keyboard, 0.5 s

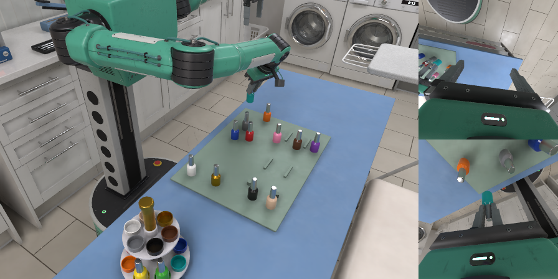R 163 584 1059, -25 91 34, -81 0 -58, 15. L 182 411 1347, 1 100 0, 52 0 85, 110. Base. Camera 721, 0 61 79, 100 -1 0

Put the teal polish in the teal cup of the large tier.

R> a25 r35 s95 q6 x15
